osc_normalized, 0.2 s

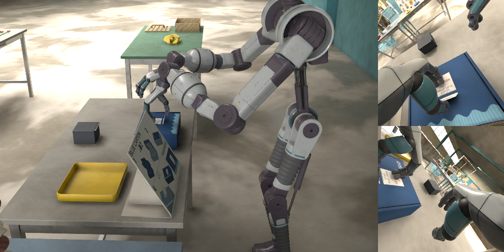R 728 -268 157, 37 -3 -93, 77 57 29, 66, tips 22 15 153, 34 101 155, 9 101 154. L 654 -49 112, -25 2 -97, -97 -9 25, 51, tips 22 -18 152, 34 -89 154, 9 -90 154. Base. Camera 523 2048 942, -1 -92 -39, -100 2 -1

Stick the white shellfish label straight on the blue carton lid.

[0.000, 0.000, 0.000, 0.000, 0.000, 0.000, -0.10, 0.000, 0.000, 0.000, 0.000, 0.000, 0.000, 0.000, 0.000, 0.000, -0.001, 0.003, -0.003, 0.002, 0.007, 0.000, 0.82, 0.007, -0.106, -0.022, -0.004, 0.048, -0.010, 0.000, 0.042, -0.016, 0.000, 0.000, 0.000]
